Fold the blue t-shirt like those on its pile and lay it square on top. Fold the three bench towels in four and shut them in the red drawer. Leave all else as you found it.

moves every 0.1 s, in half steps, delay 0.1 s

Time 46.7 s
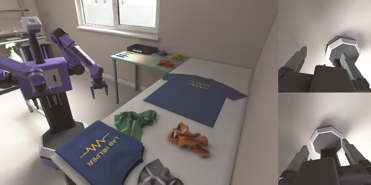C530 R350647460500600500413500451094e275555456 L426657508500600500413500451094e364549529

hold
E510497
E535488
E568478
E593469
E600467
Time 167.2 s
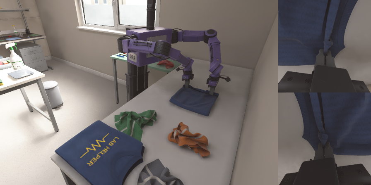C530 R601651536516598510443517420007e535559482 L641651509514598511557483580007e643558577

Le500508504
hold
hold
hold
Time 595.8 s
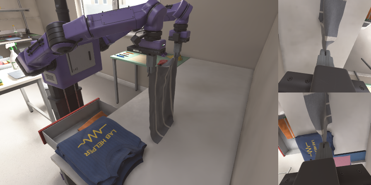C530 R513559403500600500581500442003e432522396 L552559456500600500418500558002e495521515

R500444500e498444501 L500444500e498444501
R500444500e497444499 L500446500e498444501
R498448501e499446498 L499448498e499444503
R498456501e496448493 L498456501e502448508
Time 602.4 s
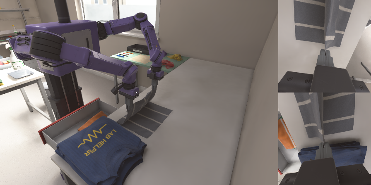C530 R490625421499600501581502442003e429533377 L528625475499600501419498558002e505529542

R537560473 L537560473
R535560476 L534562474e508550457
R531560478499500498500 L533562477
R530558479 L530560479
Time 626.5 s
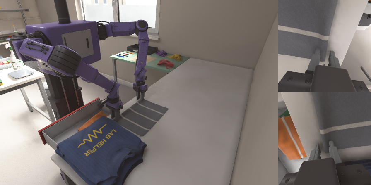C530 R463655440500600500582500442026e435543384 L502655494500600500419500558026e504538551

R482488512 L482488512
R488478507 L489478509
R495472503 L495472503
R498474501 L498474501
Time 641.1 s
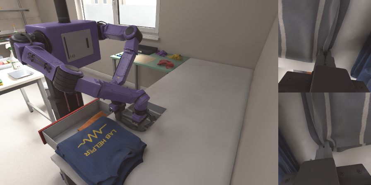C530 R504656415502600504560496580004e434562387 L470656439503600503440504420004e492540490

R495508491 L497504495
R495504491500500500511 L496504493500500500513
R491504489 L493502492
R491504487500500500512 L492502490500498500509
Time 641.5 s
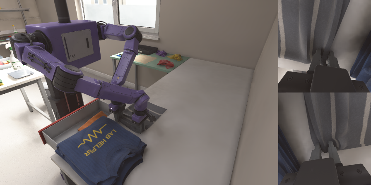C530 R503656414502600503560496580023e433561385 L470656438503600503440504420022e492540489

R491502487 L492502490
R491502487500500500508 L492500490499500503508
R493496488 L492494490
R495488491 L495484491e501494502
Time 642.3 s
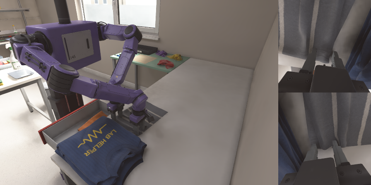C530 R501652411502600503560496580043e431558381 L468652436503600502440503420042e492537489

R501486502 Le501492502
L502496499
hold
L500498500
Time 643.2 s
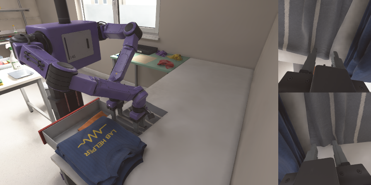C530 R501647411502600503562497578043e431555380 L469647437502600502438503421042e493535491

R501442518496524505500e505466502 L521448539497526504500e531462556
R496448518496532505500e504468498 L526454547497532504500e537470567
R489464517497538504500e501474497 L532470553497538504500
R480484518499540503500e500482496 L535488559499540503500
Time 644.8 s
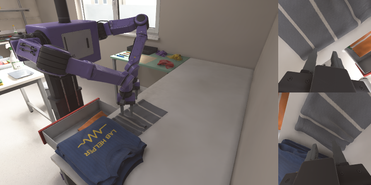C530 R482637428501600500600499501040e430539377 L492639474500600500400500503039e505528537

R460514527499542498500 L530512545501538497500
R460518527499542498500e507494508 L528516546499538498500
R460522527499542498500e507500508 L527518545499538498500
R460526527500542500500 L527522545499540498500
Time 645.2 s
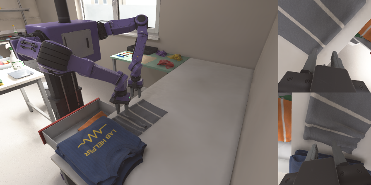C530 R474640433502600499596498472040e431538379 L498642484501600499405501530039e505530546

R459530525500542500500 L527524540501540497500
R461530521499540498500 L525524537501536497500
R468528520499534498500 L520522532499532498500
R474522514499526498500 L515518524499524498500
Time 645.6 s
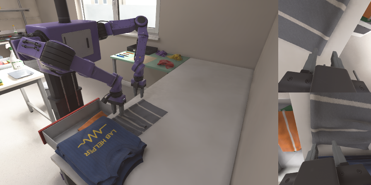C530 R468645437502600498587497451040e433538381 L502645490502600499413502549039e504532551

R482516512500520500500e505508504 L511512517499518498500
R488508507e500508500 Le498508513
L502502504
hold
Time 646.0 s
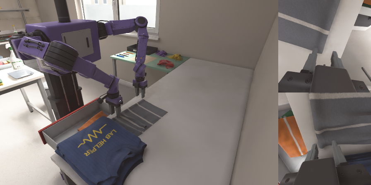C530 R465648439502600498581497442040e434540382 L504648493503600498419503558039e503534554

hold
hold
R498504501 L503504496500502500500
R496508500500502500500 L506506490500504500500
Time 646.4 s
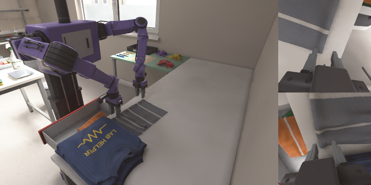C530 R465648439502600498581497442040e434540382 L504648493503600498419503558039e503534554

R494512501500504500500 L509512484500508500500
R492514502 L512514480500510500500
R494518501502504499500 L511520483501512502500
R495522503502504499500 L507522487501510502500
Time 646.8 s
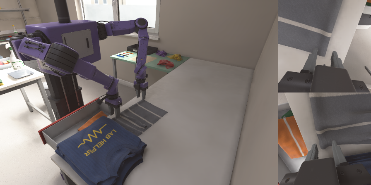C530 R464650439502600498580497440040e434541383 L505650490502600499422503563039e504535549

R498524501 L503524494
R498524501 L503522496
R500520500 L500520500
R500518500 L500518500
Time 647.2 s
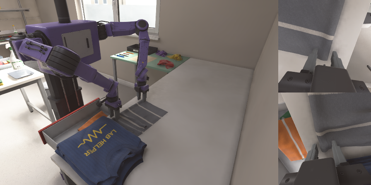C530 R464654439502600498579497439040e435544383 L506654489502600499424502565039e505538546

R498514501 L498514501
R500510500 L498510501
R500506500
L501504502
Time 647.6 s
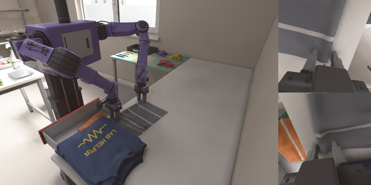C530 R463656439503600499579497439040e435545384 L506656489502600499424502565039e505539546

hold
hold
R503502496501500502493 L504502498500500500494
R504502495501500502487e494510494 L505502497500500500487
R508502493e495508496 L506502494e499502498
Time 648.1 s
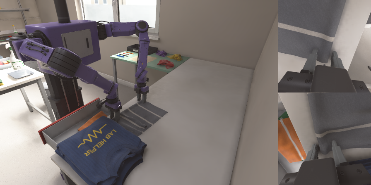C530 R464656439502600498579497439027e435545384 L506656489502600498424503565039e505539546

R508504493500500500490e498506496 L508504493500500500481e503506496
R508504493500500500490 L508504493e501506497
R506504494500500500495 L508502493501500502482e501502497
R508504493 L508504493
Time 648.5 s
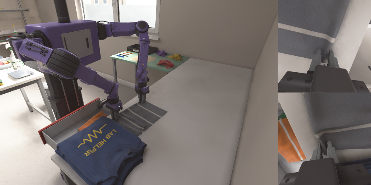C530 R465656438503600498579497439013e435545383 L507656488503600498424503565014e506539545

R508504493501500502495 L508504493501500502493
R510504492 L508504493500500500493
R508504493 L507504496500500500504
R506504494 L505504497
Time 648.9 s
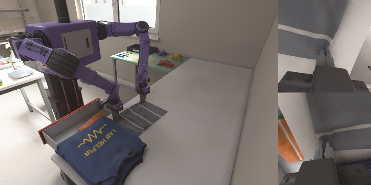C530 R466656437502600499579498439008e434545383 L508656487502600499424503565005e506539544

hold
L502504499500500500497
hold
hold
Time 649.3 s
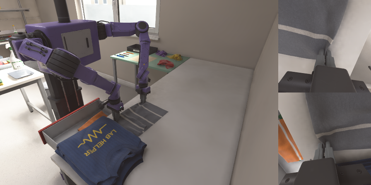C530 R466656437502600499579498439008e434545383 L509656486502600499424503565003e506539544

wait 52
R502502499 L502502499
R502498499500502500500 L503498501
R504492498500504500500 L503492501501500502500
R506486494 L503484501501498502500
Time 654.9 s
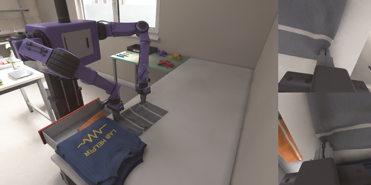C530 R467656437502600499579498438007e434545383 L509656486502600499424502565003e506539544

R510476492501504502495 L504474498
R513466491501504502500 L505466497501498502500
R519454489501502502500e491476487 L512456493501498502500e497486504
R526446486e488472486 L520446491501496502500
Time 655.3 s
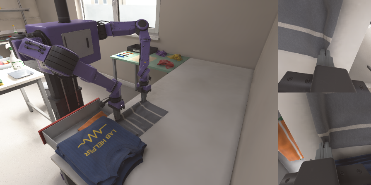C530 R469650435501600499577499437003e434541382 L510650486501600499423501564003e505536545

R536436482501498502500e487470484 L532436487
R542428477501496502500 L539428483501496502500
R548424476 L544424480
R551424472500496500500 L547424477503496501500
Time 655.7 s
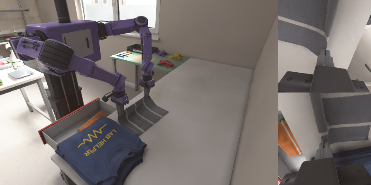C530 R476638432500600500578500438003e431535379 L516638483500600500421500562003e504530548

R553428471e488474491 L549428477
R554432473501496502500e494480497 L549432477
R554438473e494484497 L549436477500498500500
R557440471500498500500e500482504 L553438476
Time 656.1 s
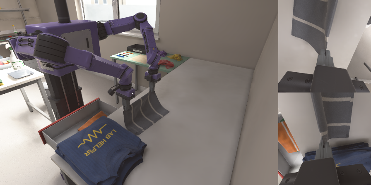C530 R486625427499600500580501439003e430531378 L525625479500600500421500561003e503525547

R561440469500498500500e505486509 L554442475500496500500
R562442468e506488511 L556444474
R563446470500496500500e509496513 L558446473500496500500
R561450469 L558448473
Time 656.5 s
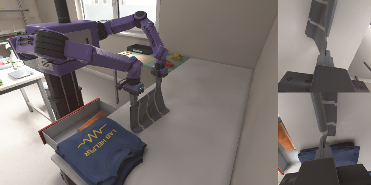C530 R497615422499600501580501440003e431529380 L535615475500600500419500559003e504523543

R561454469 L555454472
R558458468499498498500 L555458472500498500500
R556464469 L553464471
R553466468 L553466471
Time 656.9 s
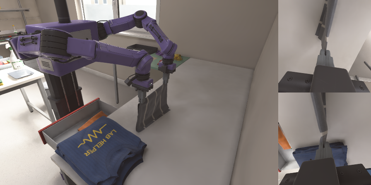C530 R507607416500600501581501442003e433528383 L545607470499600500419499558003e504523536

R552470469 L550470470
R550472470 L550472470
R545478473e520518528 L546478472e503520455
R539482476 L541482475
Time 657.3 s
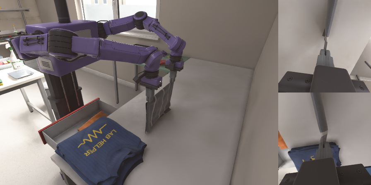C530 R517602410500600501581501442003e437530389 L555602464499600500419499558003e504524528

R531488481 L531488481
R522492486 L522492486
hold
hold
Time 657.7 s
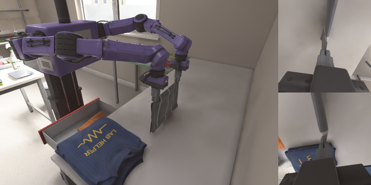C530 R521600408500600500581500442003e439532392 L559601461499600500419499558003e504527522

L500498500
L500498500
hold
hold
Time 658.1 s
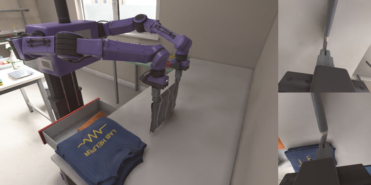C530 R521600408500600500581500442003e439532392 L559600461500600500419500558003e504527522

hold
hold
hold
hold
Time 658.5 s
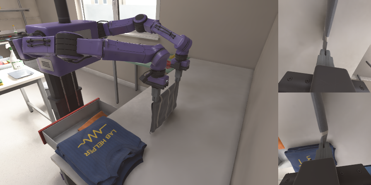C530 R521600408500600500581500442003e439532392 L559600461500600500419500558003e504527522

hold
hold
hold
hold
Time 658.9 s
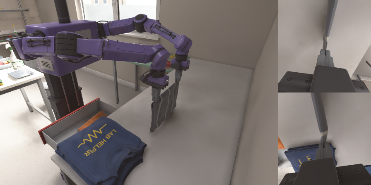C530 R521600408500600500581500442003e439532392 L559600461500600500419500558003e504527522

hold
hold
hold
hold
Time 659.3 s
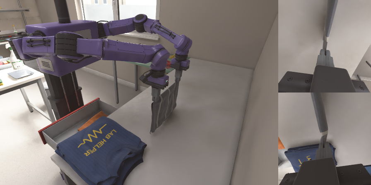C530 R521600408500600500581500442003e439532392 L559600461500600500419500558003e504527522

hold
R500494500 L501492502
R503486501 L501486502
R503480501 L502480504
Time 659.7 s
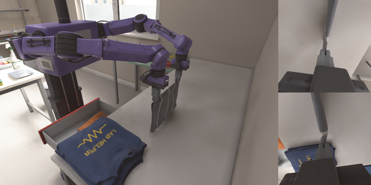C530 R521600408500600500581500442003e439532392 L559599462500600500419500558003e504527522

R502480504 L500480504
R495488507 L497490506
R488502511 L490502510
R477516517 L479516516
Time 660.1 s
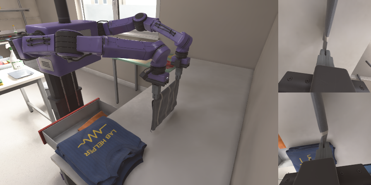C530 R520597409500600500581500442003e439530392 L559597463500600500419500558003e504525524

R470526521 L469526522
R465530524 L464530526
R463532525e490502478 L463532527
R462534526e487504477 L463534527
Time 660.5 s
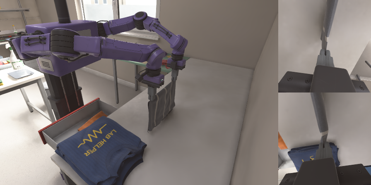C530 R515602413500600500581500442003e437529388 L553602467500600500419500558003e504523531

R461536528e488506479 L462536526
R459540529 L461540528
R459540529 L459540529e501506538
R457544530 L458544532e501510538
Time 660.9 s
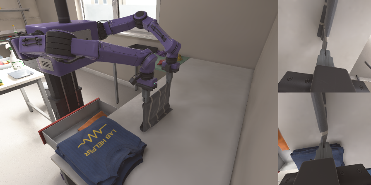C530 R508609418500600500581500442003e435530385 L546609472500600500419500558003e504523538

R456548531 L457548533e500510537
R454552532 L457552533e499508530
R456554531 L454554532e499510530
R456556531 L456554531e499516528
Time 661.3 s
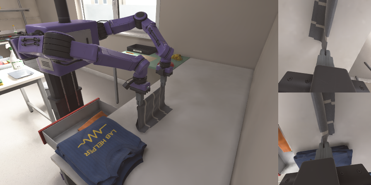C530 R500618424500600500581500442003e434531383 L538618477500600500419500558003e504525544

R456556531 L456554531
R456556531 L457556530
R457554530 L457556530
R459556529 L459556529
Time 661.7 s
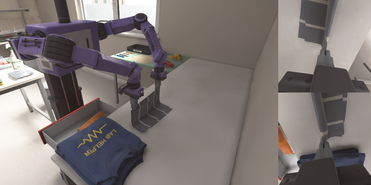C530 R492628429500600500581500442003e434534383 L530628483500600500419500558003e504528548

R461556528e508528507 L459556529
R463556527 L463556527
R464554526 L463554527
R465550524 L467550523e501524511
